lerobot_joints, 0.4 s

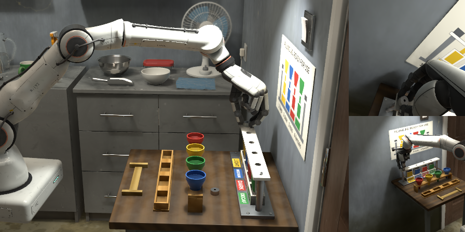R joints -21 39 58 -38 61 22, 814 242 142, -1 0 -100, 99 -15 -1, 15, tips 16 45 176, 36 81 178, 6 83 179, -14 60 80, -31 60 72. Torso joints 375. Base. Camera 754 -1206 694, -12 93 -35, 99 13 1
{"j1.pos": -21.0, "j2.pos": 38.7, "j3.pos": 58.4, "j4.pos": -38.0, "j5.pos": 60.8, "j6.pos": 21.9, "grip.pos": 11, "thumb_x.pos": 15.7, "thumb_y.pos": 45.4, "thumb_z.pos": 175.5, "index_x.pos": 35.6, "index_y.pos": 80.8, "index_z.pos": 177.7, "middle_x.pos": 6.0, "middle_y.pos": 83.1, "middle_z.pos": 178.6, "ring_x.pos": -14.0, "ring_y.pos": 60.5, "ring_z.pos": 79.6, "little_x.pos": -31.2, "little_y.pos": 59.6, "little_z.pos": 72.0, "t1.pos": 375.1, "forward.pos": 0.0, "left.pos": 0.0, "turn_left.pos": 0.0}

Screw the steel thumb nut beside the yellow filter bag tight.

{"j1.pos": -21.1, "j2.pos": 38.8, "j3.pos": 58.3, "j4.pos": -38.3, "j5.pos": 61.2, "j6.pos": 22.1, "grip.pos": 25, "thumb_x.pos": 18.6, "thumb_y.pos": 36.2, "thumb_z.pos": 175.7, "index_x.pos": 34.9, "index_y.pos": 94.3, "index_z.pos": 177.4, "middle_x.pos": 7.1, "middle_y.pos": 94.2, "middle_z.pos": 178.4, "ring_x.pos": -14.1, "ring_y.pos": 58.0, "ring_z.pos": 85.6, "little_x.pos": -30.7, "little_y.pos": 57.6, "little_z.pos": 77.0, "t1.pos": 375.1, "forward.pos": 0.0, "left.pos": 0.0, "turn_left.pos": 0.0}
